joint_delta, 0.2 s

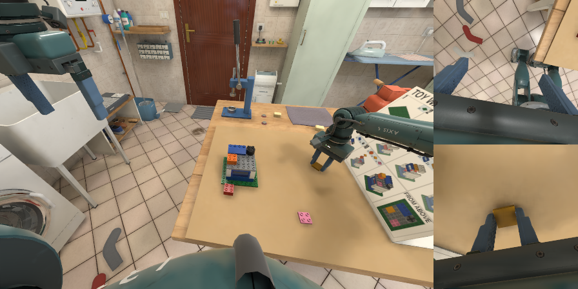R joints 90 39 -109 65 -82 73 -107, 573 -304 27, 0 0 -100, 75 66 0, 31. L joints -6 121 32 113 128 -98 36, 333 328 336, 0 0 -100, 0 -100 0, 110. Torso joints 371. Base. Camera 112 14 486, 74 12 -66, 16 -99 0

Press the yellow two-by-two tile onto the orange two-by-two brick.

R529508507519504529535469 L500499500500500500500500 B500500500
